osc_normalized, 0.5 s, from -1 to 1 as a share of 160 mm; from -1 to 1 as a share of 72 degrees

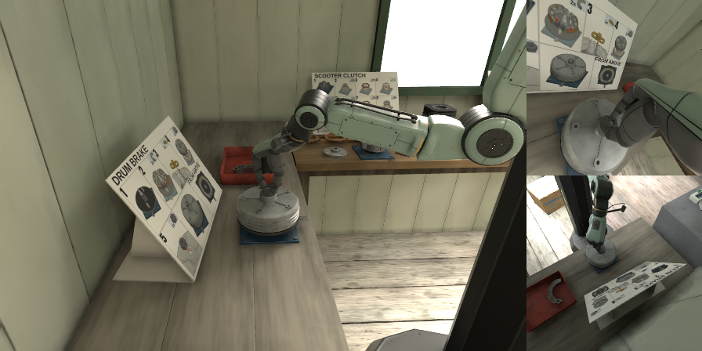R 486 -327 134, 0 1 -100, 41 -91 0, 9, tips 19 37 148, 21 77 150, 8 54 76, -13 52 67. Camera 729 441 575, -25 -85 -45, -96 29 0

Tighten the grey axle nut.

[-0.001, -0.003, -0.001, 0.000, -0.001, -0.517, 1.00, 0.000, 0.000, 0.000, 0.000, 0.000, 0.000, 0.000, 0.000, 0.000, 0.000, 0.000, 0.000]
